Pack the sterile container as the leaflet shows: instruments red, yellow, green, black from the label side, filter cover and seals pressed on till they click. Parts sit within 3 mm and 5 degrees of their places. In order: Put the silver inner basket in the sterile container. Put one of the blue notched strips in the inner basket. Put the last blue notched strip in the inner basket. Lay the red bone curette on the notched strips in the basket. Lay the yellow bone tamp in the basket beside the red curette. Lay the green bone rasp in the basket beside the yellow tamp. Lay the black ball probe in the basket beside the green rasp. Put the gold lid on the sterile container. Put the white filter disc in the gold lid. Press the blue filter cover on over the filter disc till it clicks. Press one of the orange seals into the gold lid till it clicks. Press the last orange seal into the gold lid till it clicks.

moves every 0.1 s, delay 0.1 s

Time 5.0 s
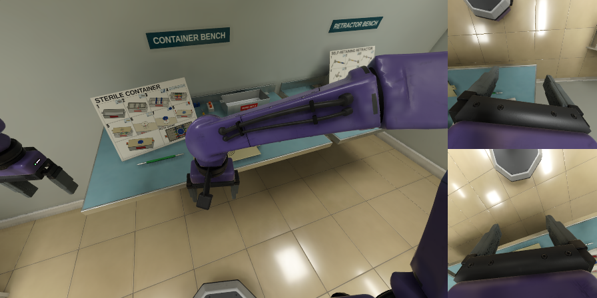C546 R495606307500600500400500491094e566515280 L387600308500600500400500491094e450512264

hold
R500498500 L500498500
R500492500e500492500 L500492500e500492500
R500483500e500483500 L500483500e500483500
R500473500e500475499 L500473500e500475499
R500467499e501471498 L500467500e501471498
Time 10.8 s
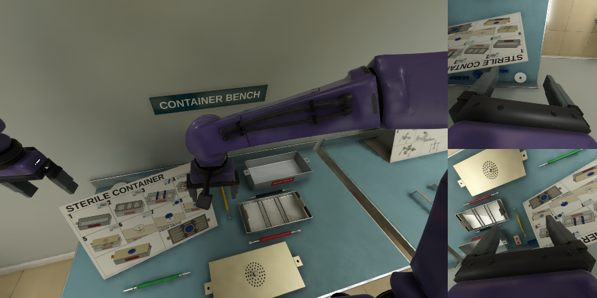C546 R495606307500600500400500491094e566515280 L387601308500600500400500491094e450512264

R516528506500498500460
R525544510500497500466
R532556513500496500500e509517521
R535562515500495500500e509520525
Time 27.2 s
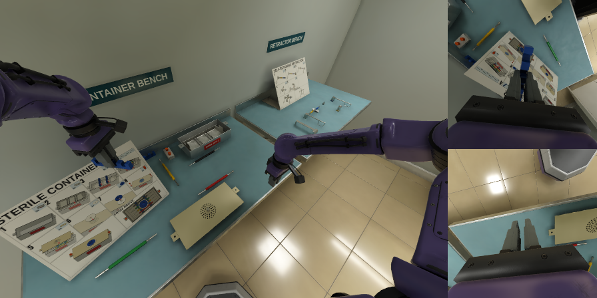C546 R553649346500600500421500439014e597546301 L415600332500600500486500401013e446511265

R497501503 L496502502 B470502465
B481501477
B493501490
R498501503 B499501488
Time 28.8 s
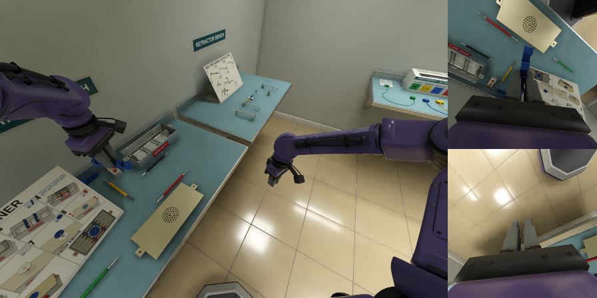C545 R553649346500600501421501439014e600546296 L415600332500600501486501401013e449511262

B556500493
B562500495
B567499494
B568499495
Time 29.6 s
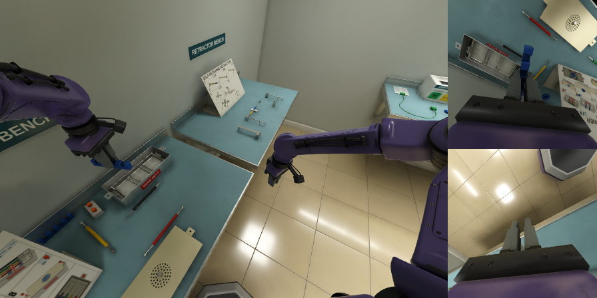C546 R552649345500600500421500439014e599546292 L415600331500600500486500401013e449511258

B541499499
B531499500
B519499501
hold
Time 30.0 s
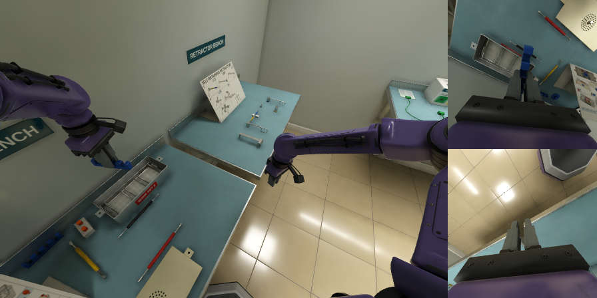C546 R553650345500600500421500439014e599546293 L415601331500600500486500401013e449511260

hold
hold
hold
hold
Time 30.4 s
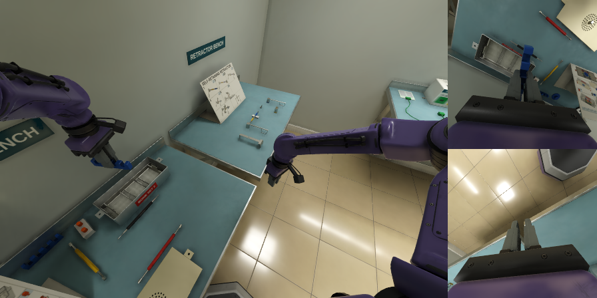C546 R552649346500600500421500439014e599546296 L415600332500600500486500401013e448511263

hold
hold
hold
hold
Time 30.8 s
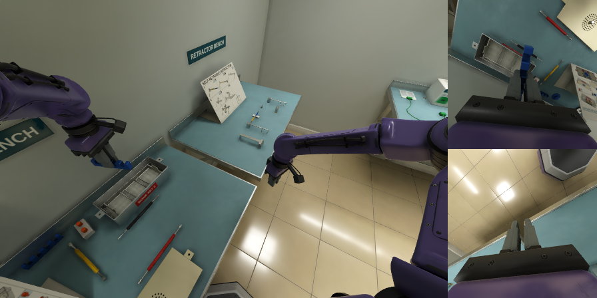C546 R552649345500600500421500439014e599546295 L415600331500600500486500401013e448511262

hold
hold
L498511507500502500500 B500500500
L496523513500504500500
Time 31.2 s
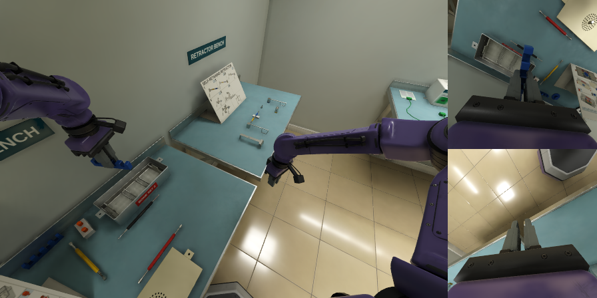C546 R552649346500600500421500439014e599546295 L415600332500600500486500401013e448511262

L493538521500507500500
L490547527500509500500
L489554530500511500500
L489557532501511500500
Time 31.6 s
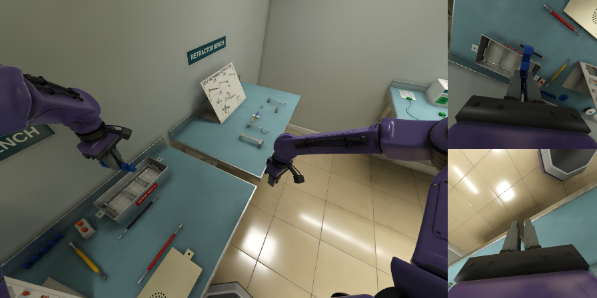C546 R552649346500600500421500439014e599546296 L413612338500600499479499402013e445515270

L489558532501511500500
L489558532501511500500
L489558532501511500500
L489559532501511500500
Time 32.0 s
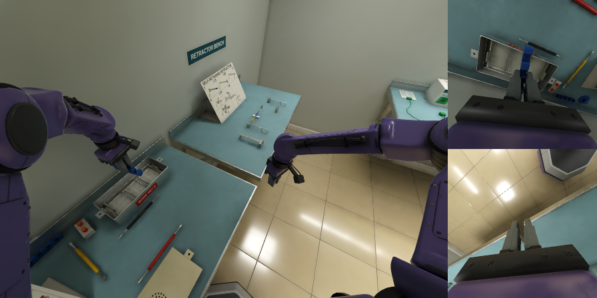C546 R552649346500600500421500439014e599546295 L409630348500600499467499406013e438526283

L489558532501511500500
L490555531501511500500
L491547526501510501500
L492538520501508501500
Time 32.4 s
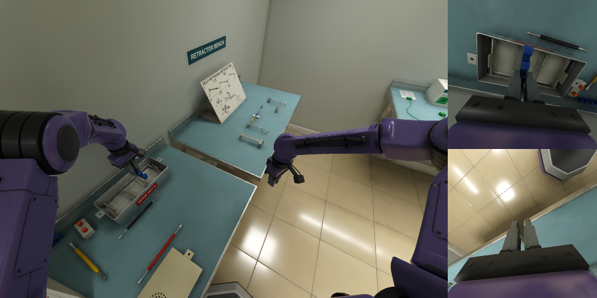C546 R552649346500600500421500439014e599546295 L406648358501600499456500410013e432542294

L495524513
hold
hold
hold
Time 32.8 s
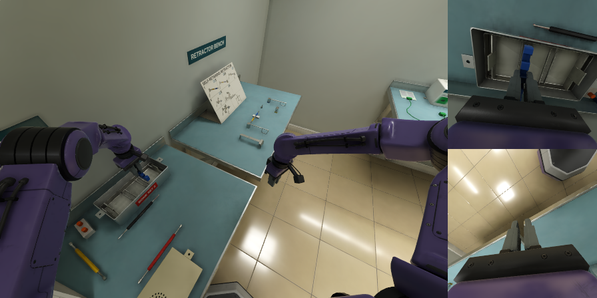C546 R553649346500600500421500439014e599546295 L404656362500600500451500413013e429552298

hold
L499510500501500502500
L498520499503500504500
L498528499503500505500
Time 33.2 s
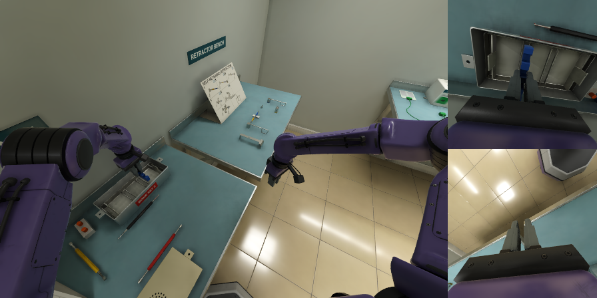C546 R552649346500600500421500439014e599546296 L404657362499600501451500413013e429553298

L499530499503500505500
L500527500
L501523500
L501517499
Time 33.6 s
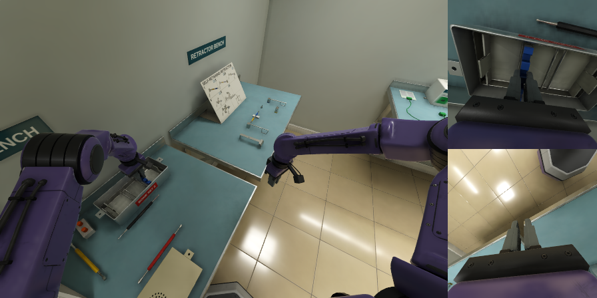C546 R552649346500600500421500439014e599546295 L404666362494600503451500413013e431557300

L502513499500500499500
L502511499498500497500
L501512500497500495500
L500513500497500494500
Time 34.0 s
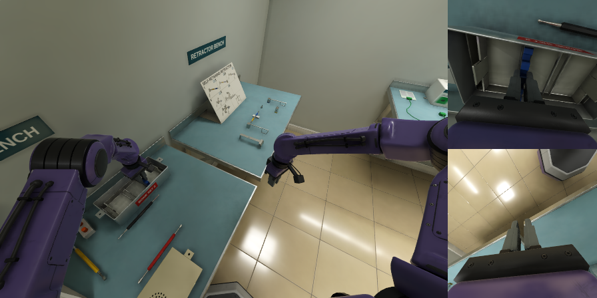C546 R552649346500600500421500439014e599546296 L404670362495600503451500413013e430561300

L499515500498500495500
L499511501
hold
hold
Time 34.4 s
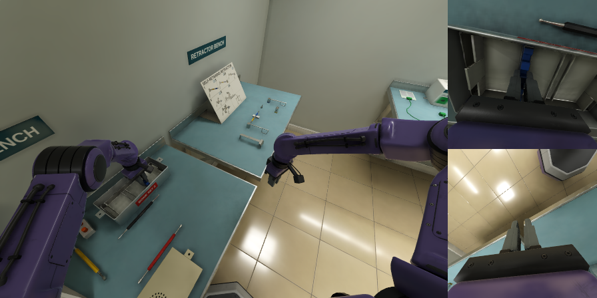C546 R553649346500600500421500439014e599546295 L404675362501600500451500413013e427566301

hold
hold
hold
R510500492500497500500 L500501500499500500510
R523500484500494500500 L500498500499500500509
